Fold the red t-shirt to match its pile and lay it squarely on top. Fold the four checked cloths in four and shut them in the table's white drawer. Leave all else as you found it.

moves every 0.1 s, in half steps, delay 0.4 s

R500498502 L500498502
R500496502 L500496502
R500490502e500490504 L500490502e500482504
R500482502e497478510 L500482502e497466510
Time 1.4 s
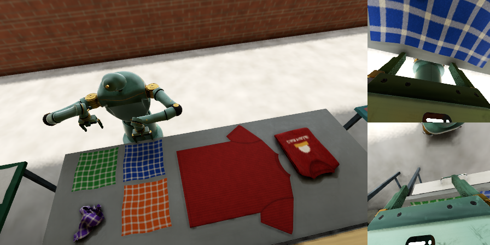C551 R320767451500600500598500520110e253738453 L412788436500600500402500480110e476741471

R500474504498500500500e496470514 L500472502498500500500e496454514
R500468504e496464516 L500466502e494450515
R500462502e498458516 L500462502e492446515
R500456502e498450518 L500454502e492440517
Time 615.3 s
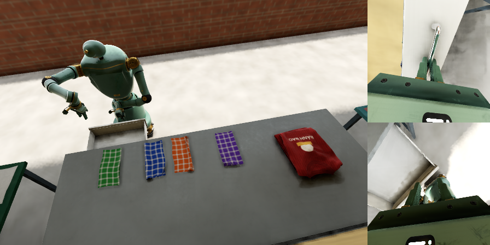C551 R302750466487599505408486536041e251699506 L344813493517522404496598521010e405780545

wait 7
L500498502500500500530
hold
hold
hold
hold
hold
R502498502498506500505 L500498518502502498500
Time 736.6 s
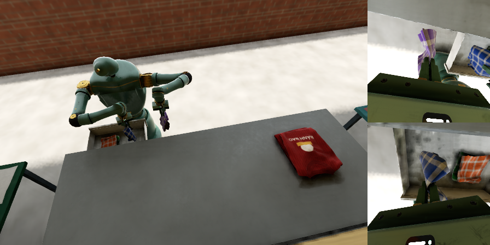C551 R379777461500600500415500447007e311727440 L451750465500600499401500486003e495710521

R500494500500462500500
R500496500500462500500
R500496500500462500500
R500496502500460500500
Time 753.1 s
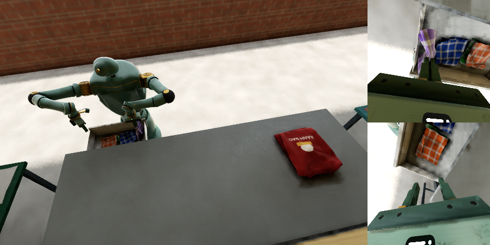C551 R310755443500600500574500433050e243703469 L394779464500600500402500481003e465711474

L492534499501500492500
L482530498501500488500
L472522497501500488500
L468520496501500488500
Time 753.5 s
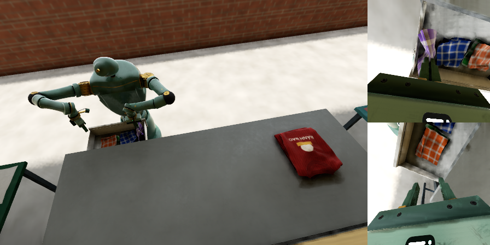C551 R310755443500600500574500433050e243703469 L395786464500600500402500481003e465716473

L468520496502500486500
L470520497502500484500
L470518497502500484500
L470518497502500484500
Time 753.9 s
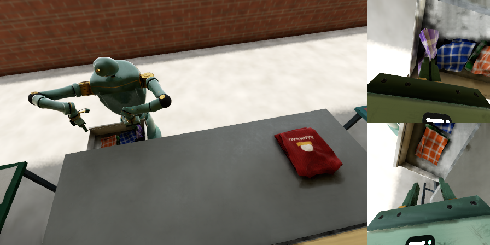C551 R310755443500600500574500433050e243703469 L390792464508600501402509481003e454717467

L470520497502500484500
L470522497502500484500
L470522497502500484500
L472522497502500484500
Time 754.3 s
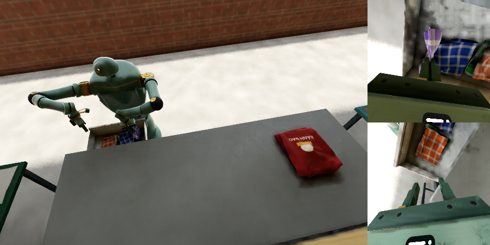C551 R310755443500600500574500433050e243703469 L384796463520598503404520481003e440717461

L472522495502500484500
L472522495502500484500
L474524497502500482500e437524501
L474524497502500482500
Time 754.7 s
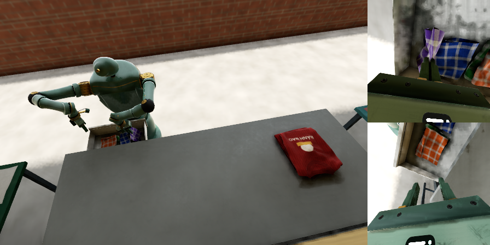C551 R310755443500600500574500433050e243703469 L378801462531595505407532482003e425719459

L474524497502500484500
L474524497500500484500e441534509
L474524497500500482500e444546514
L474524497502500480500e444554518
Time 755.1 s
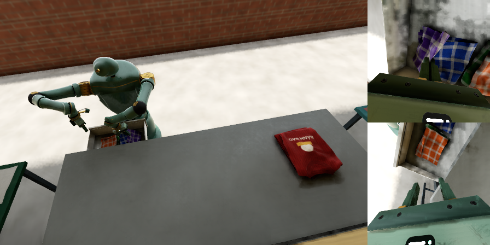C551 R310755443500600500574500433050e243703469 L371807461544589507412545482003e411723459

L476522497503502478500e447560522
L480516500502502482500e465570520
L488510499501502488500e484568518
L496506500499500494500e497544512
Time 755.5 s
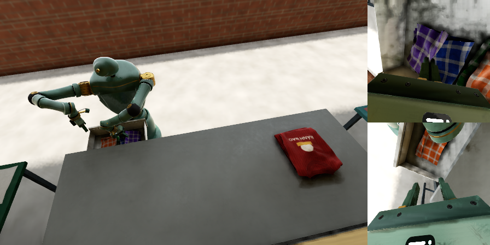C551 R310755443500600500574500433050e243703469 L367811460554584508418554483003e399732462

L500502500498500496500
hold
hold
L498500500e502510502
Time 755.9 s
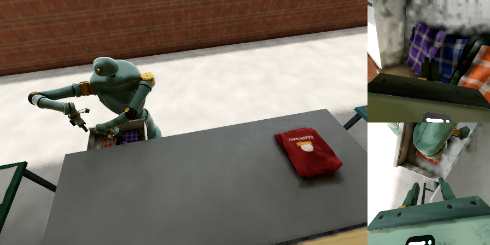C551 R310755443500600500574500433050e243703469 L363815460563577510425564484003e395744466

L492500499e499520506
L486500498e497534512
L484500500e496542518
L486500500e496544520
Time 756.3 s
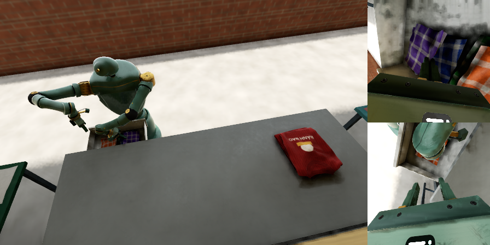C551 R310755443500600500574500433050e243703469 L363815460564577509425564484003e394745466

L490500499498502500500e496536518
L494502499
hold
hold
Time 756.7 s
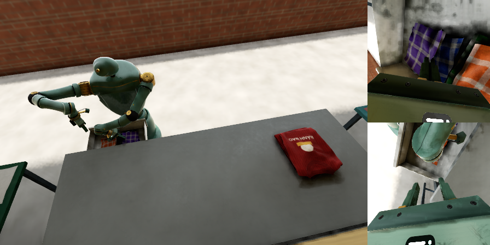C551 R310755443500600500574500433050e243703469 L360815459563577510425564484003e394753469

hold
L500496500500500500510
L502494500500500500524
L504490500
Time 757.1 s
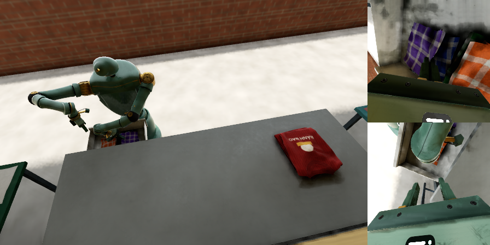C551 R310755443500600500574500433050e243703469 L359815459564577509425564484003e393756470

L506490503
L504492502
hold
hold
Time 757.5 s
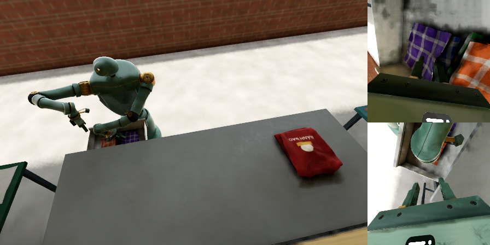C551 R310755443500600500574500433050e243703469 L359814459564577508425564484027e394755470

hold
hold
L494498499499500506500
L486494498498500514500
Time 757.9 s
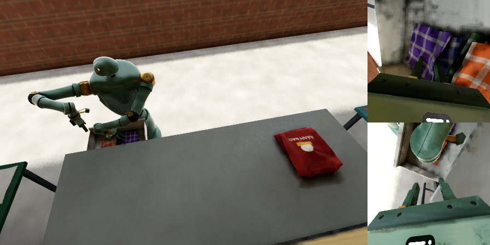C551 R310755443500600500574500433050e243703469 L360813459564577509425564484027e394754469

L478486497497500524500e523500491
L474478497497500530500e532494488
L474470497496500532500e536492486
L478464497496500532503e540490484
L484458498495498530500e544482483
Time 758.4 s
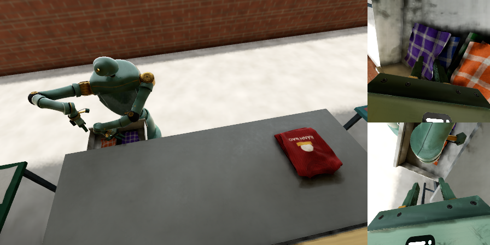C551 R310755443500600500574500433050e243703469 L357812459556582508419557484027e397754468

L492450499495498528503e546472481
R500498502 L500444502497500524500e545462479
L506444503498500520503e542454481
L510444501498500516500e540450482
